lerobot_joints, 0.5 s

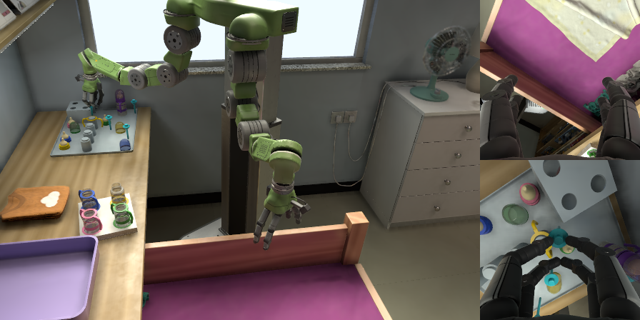R joints 65 20 41 41 138 114 -135, 305 -721 124, 0 -17 -99, -85 -52 9, 17, tips 18 -17 146, 18 16 146, -18 7 142, -18 -6 143. L joints 65 -18 82 50 115 154 -123, 253 567 195, 0 0 -100, 99 13 0, 126, tips 18 74 147, 18 -74 147, -18 -74 147, -18 74 147. Torso joints 723. Base. Camera 889 1141 977, -54 -64 -54, -78 63 3
{"right_j1.pos": 65.0, "right_j2.pos": 20.5, "right_j3.pos": 41.2, "right_j4.pos": 40.6, "right_j5.pos": 138.0, "right_j6.pos": 114.3, "right_j7.pos": -135.4, "right_grip.pos": 14, "right_thumb_x.pos": 18.2, "right_thumb_y.pos": -17.2, "right_thumb_z.pos": 146.3, "right_index_x.pos": 18.4, "right_index_y.pos": 16.2, "right_index_z.pos": 146.4, "right_middle_x.pos": -18.4, "right_middle_y.pos": 7.1, "right_middle_z.pos": 142.5, "right_ring_x.pos": -18.4, "right_ring_y.pos": -6.2, "right_ring_z.pos": 142.7, "left_j1.pos": 65.1, "left_j2.pos": -17.6, "left_j3.pos": 82.3, "left_j4.pos": 50.3, "left_j5.pos": 115.1, "left_j6.pos": 153.6, "left_j7.pos": -122.5, "left_grip.pos": 100, "left_thumb_x.pos": 18.4, "left_thumb_y.pos": 74.0, "left_thumb_z.pos": 146.6, "left_index_x.pos": 18.4, "left_index_y.pos": -74.1, "left_index_z.pos": 146.5, "left_middle_x.pos": -18.4, "left_middle_y.pos": -74.1, "left_middle_z.pos": 146.5, "left_ring_x.pos": -18.4, "left_ring_y.pos": 74.1, "left_ring_z.pos": 146.5, "t1.pos": 722.8, "forward.pos": 0.0, "left.pos": 0.0, "turn_left.pos": 0.0}

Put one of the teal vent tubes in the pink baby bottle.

{"right_j1.pos": 61.9, "right_j2.pos": 15.7, "right_j3.pos": 56.8, "right_j4.pos": 40.7, "right_j5.pos": 126.7, "right_j6.pos": 132.3, "right_j7.pos": -144.0, "right_grip.pos": 2, "right_thumb_x.pos": 18.3, "right_thumb_y.pos": -8.4, "right_thumb_z.pos": 142.8, "right_index_x.pos": 18.4, "right_index_y.pos": 2.8, "right_index_z.pos": 141.5, "right_middle_x.pos": -18.4, "right_middle_y.pos": 4.2, "right_middle_z.pos": 141.4, "right_ring_x.pos": -18.4, "right_ring_y.pos": -3.5, "right_ring_z.pos": 141.6, "left_j1.pos": 65.1, "left_j2.pos": -17.5, "left_j3.pos": 82.2, "left_j4.pos": 50.3, "left_j5.pos": 115.1, "left_j6.pos": 153.6, "left_j7.pos": -122.5, "left_grip.pos": 100, "left_thumb_x.pos": 18.4, "left_thumb_y.pos": 74.0, "left_thumb_z.pos": 146.6, "left_index_x.pos": 18.4, "left_index_y.pos": -74.1, "left_index_z.pos": 146.5, "left_middle_x.pos": -18.4, "left_middle_y.pos": -74.1, "left_middle_z.pos": 146.5, "left_ring_x.pos": -18.4, "left_ring_y.pos": 74.1, "left_ring_z.pos": 146.5, "t1.pos": 722.7, "forward.pos": 0.1, "left.pos": -0.1, "turn_left.pos": 0.0}
